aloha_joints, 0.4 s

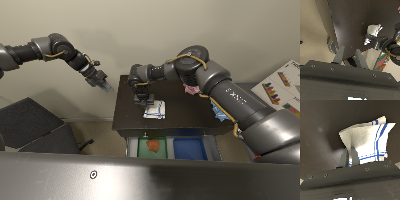R joints 83 -17 -121 66 -67 5 -2, 483 39 401, 0 -12 -99, -6 -99 12, 10. L joints 88 47 -102 93 -60 24 -55, 515 253 530, -13 -49 -86, -22 -84 50, 35. Torso joints 932. Base. Camera 120 3 1051, 54 2 -84, 4 -100 0
[1.544, 0.814, -1.787, 1.623, -1.047, 0.415, -0.966, 0.32, 1.449, -0.291, -2.115, 1.149, -1.174, 0.083, -0.028, 0.09, 0.932, 0.000, 0.000, 0.000]

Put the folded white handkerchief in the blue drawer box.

[1.544, 0.813, -1.787, 1.623, -1.047, 0.414, -0.965, 0.32, 1.463, -0.269, -2.098, 1.187, -1.168, 0.075, -0.026, 0.00, 0.931, 0.000, 0.000, 0.000]
